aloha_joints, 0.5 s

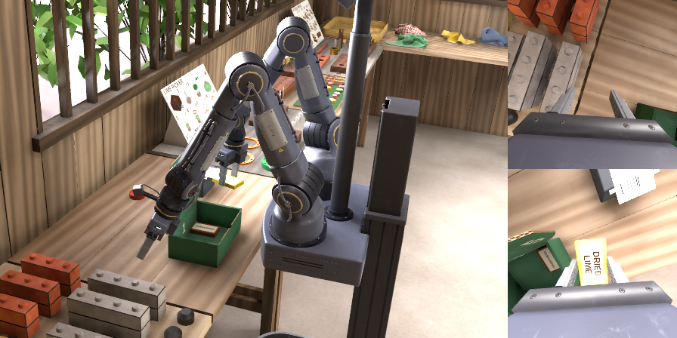R joints -60 40 -51 129 16 24 20, 351 -136 133, 10 -4 -99, -33 -94 1, 54. L joints -9 22 -36 126 44 3 -60, 423 343 138, 43 7 -90, 16 -99 0, 66. Torso joints 524. Base. Camera -182 1630 1030, 22 -88 -42, -96 -27 6
[-0.151, 0.385, -0.632, 2.205, 0.767, 0.049, -1.054, 0.60, -1.045, 0.692, -0.893, 2.256, 0.278, 0.426, 0.342, 0.49, 0.524, 0.000, 0.000, 0.000]

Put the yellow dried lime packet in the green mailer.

[-0.150, 0.385, -0.631, 2.206, 0.767, 0.049, -1.054, 0.60, -1.207, 0.858, -0.729, 2.061, 0.341, 0.537, 0.486, 0.45, 0.524, 0.000, 0.000, 0.000]
